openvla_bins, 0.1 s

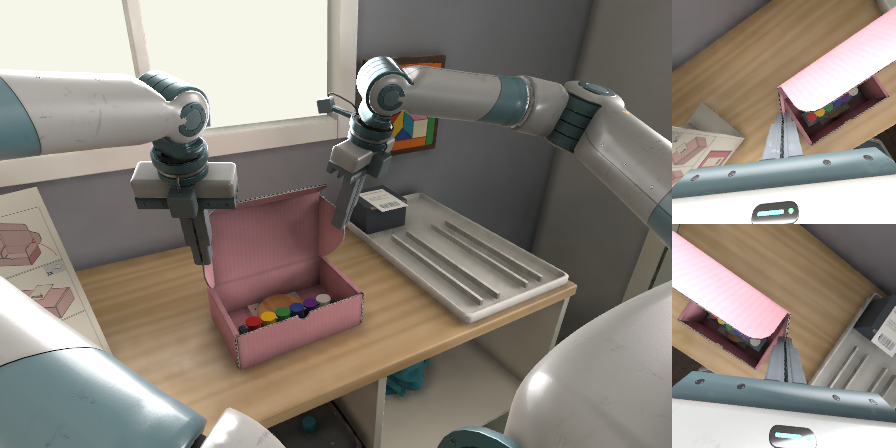R 9 -8 818, -24 76 60, 55 -40 73, 2. L -209 48 701, -6 71 70, 100 0 9, 2. Base. Camera 534, 1 -89 -46

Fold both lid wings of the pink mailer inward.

126 129 126 128 140 135 0 130 128 128 129 116 121 0 128 128 128
